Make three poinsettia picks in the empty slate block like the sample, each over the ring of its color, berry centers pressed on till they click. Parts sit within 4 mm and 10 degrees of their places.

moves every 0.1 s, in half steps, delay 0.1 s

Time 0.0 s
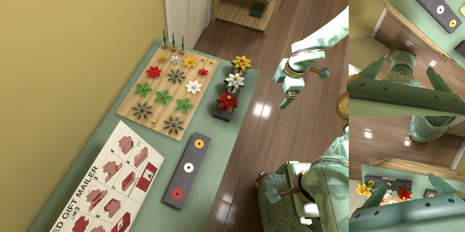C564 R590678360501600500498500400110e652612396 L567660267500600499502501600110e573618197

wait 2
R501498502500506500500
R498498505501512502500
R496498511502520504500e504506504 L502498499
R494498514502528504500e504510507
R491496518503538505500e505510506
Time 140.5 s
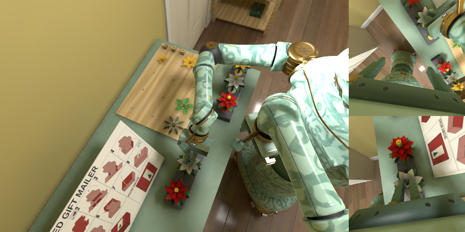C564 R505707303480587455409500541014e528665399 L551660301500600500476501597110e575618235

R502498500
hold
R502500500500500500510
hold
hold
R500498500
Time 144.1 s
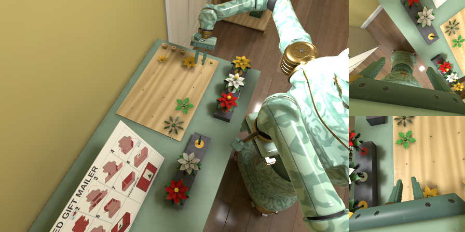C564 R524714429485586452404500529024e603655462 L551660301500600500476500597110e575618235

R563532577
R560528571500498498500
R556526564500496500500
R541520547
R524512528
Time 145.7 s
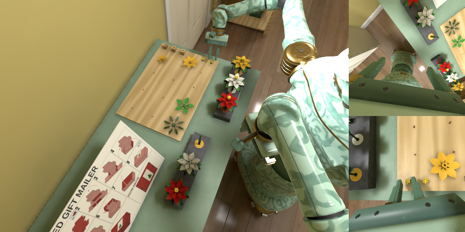C564 R541730447487587452403500526024e614654462 L551660301500600500476501597110e575618235

R499520496
R500516500
hold
R502502500
hold
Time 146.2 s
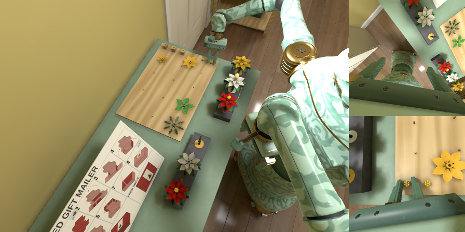C564 R541735446487586452404500526024e612655462 L551660301500600500476501597110e575618235

R502500500502500500487
hold
R500498500
hold
R500492500500500500493
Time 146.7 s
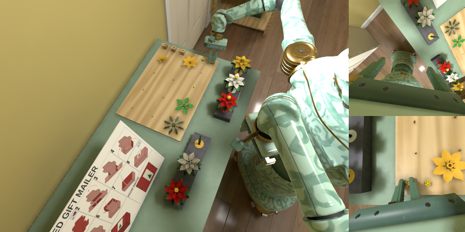C564 R541735446487587452404500526015e612655462 L551660301500600500476501597110e575618235

R500482500500500500493
R499468496498500500493
R494452489
R479448470e500498500
R459452443500498498500e480504502
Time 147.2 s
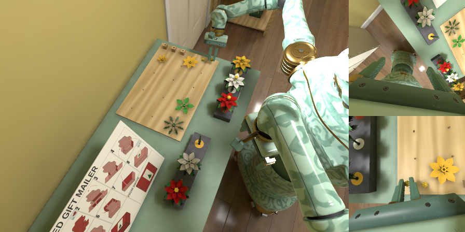C564 R539727445487587452404500526014e613653462 L551660301500600500476501597110e575618235

R445460422e462508504
R441468412
R442470410
R444472410
R446472407
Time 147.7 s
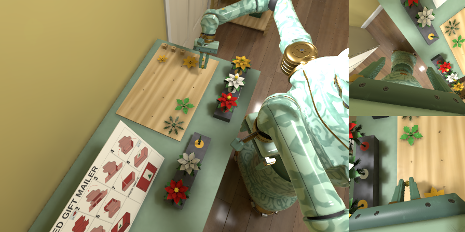C564 R525717423488587452403501525014e602655462 L551660301500600499476501597110e575618235

R449472404
R453474404
R457474403
R460476400
R462476398
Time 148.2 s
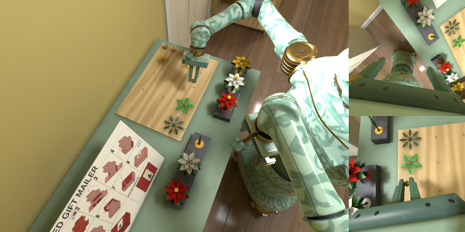C564 R512710397488587452403501525014e583658459 L551660301500600499476501597110e575618235

R466476397
R472478398e422504461
R476480395
R481480392
R487482392500498500500
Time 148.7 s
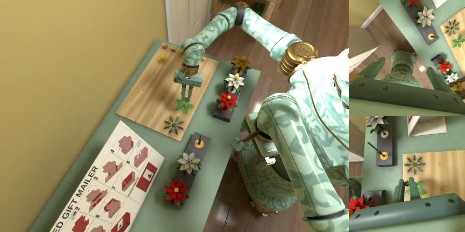C564 R504705368488587452403501525014e561661449 L551660301500600499476501597110e575618235

R492484393
R497488390
R504488391498500502500
R508490392
R514492391
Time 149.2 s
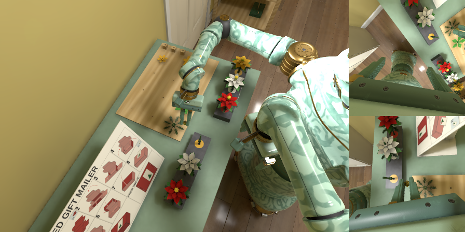C564 R503702339489587452403501524014e542661431 L551660301500600499476501597110e575618235

R517494394e454492420
R520494402
R518496423
R514498448
R508498472
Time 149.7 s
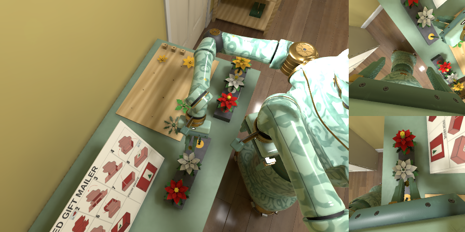C564 R507701313488587452403500524014e531660411 L551660301500600500476501597110e575618235

hold
hold
hold
hold
R498500490
R495500478
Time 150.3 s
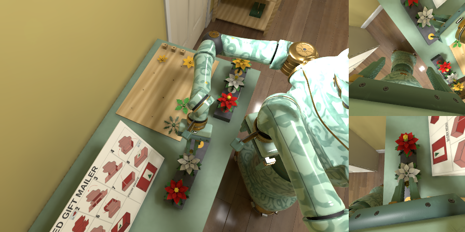C564 R508700311488587451403500524014e530660408 L551660301500600500476501597110e575618235

R493502469
R491502467
R495506475
R498510488
R499512496
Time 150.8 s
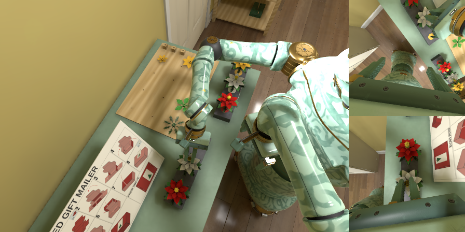C564 R506702304489587452403501524014e528660400 L551660301500600500476501597110e575618235

R502514500
R502514500
R502512500
R502512498
R502512498
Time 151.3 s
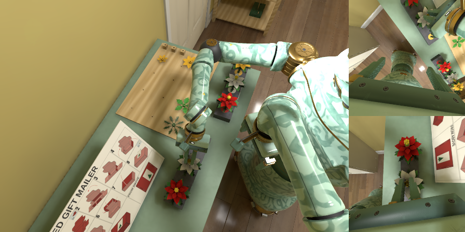C564 R506705303488587451403500524014e528663400 L551660301500600500476501597110e575618235

R500516500
R500520500
R500520500
hold
hold
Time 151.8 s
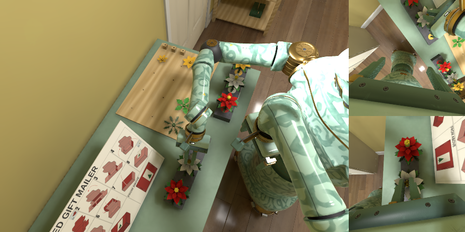C564 R506706303488586450403500524014e528663400 L551660301500600500476501597110e575618235

hold
R500512502
R500506502
R500500502
R502492502
R502488502
R502486502
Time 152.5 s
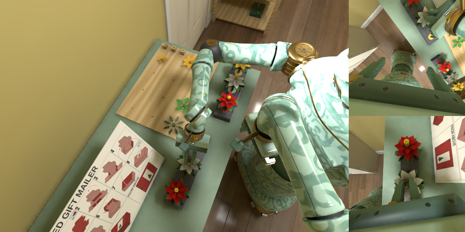C564 R506705303488587452403501524014e528663400 L551660301501600500476501597110e575619235

hold
hold
hold
R500502500500500500509
R500506500
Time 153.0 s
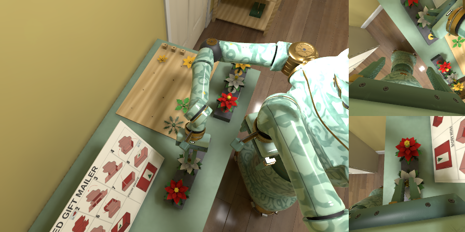C564 R506704304488587451403500524014e528662400 L551660301500600500476501597110e575618235

R500508500500500500509
R502506500500500500509
R502502500500500500509
R502500500500500500510
hold
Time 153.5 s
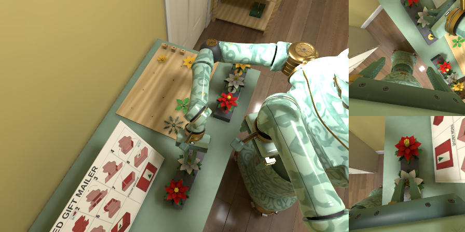C564 R506705303488587452403501524025e528663400 L551660301500600500476501597110e575618235

hold
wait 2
R500498500500500500497
R500498500500500500496
hold
R502500500500500500497
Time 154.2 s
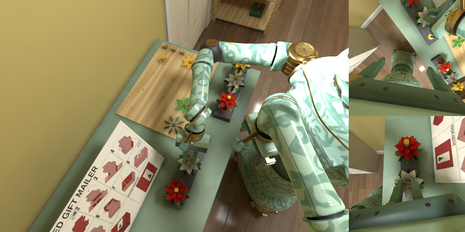C564 R506705303489587452403501524021e528663400 L551660301500600500476501597110e575618235

hold
hold
hold
hold
R500498502500500500507
hold
